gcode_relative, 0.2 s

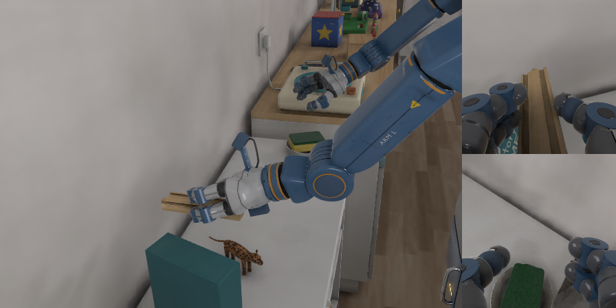R 556 -382 167, 77 45 -45, 55 -82 13, 57, tips 0 -41 116, 15 38 117, -15 39 118. L 620 268 235, 93 -1 -36, -10 -97 -23, 28, tips 0 26 115, 15 -20 115, -16 -29 118. Camera 356 908 681, 28 -84 -47, -95 -30 -5

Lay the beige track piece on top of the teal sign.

T1 G91 G1 X0.0 Y0.0 Z0.0 A0.0 B0.0 C0.0 S56.9
T2 G91 G1 X-5.5 Y37.8 Z6.4 A0.0 B0.3 C-6.3 S11.3
T2 M100 (thumb) 0.0 -1.4 0.0
T2 M100 (index) 0.0 1.7 0.8
